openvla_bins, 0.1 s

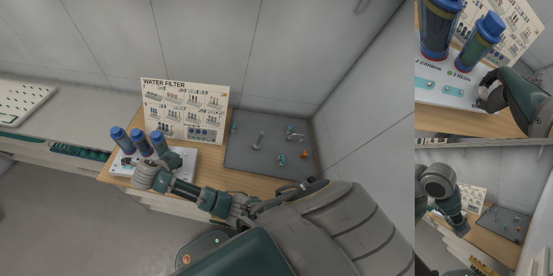R -155 129 703, 2 55 83, 36 -78 51, 32, tips 14 23 124, 24 69 125, 6 70 125, -10 43 56, -22 41 51. Base. Head -27 56. Camera 737, 0 -56 -83

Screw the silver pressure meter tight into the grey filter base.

128 128 128 128 128 128 89 128 128 128 128 128 128 128 128 128 128 128 128 128 128 128 128 128 128 128 128
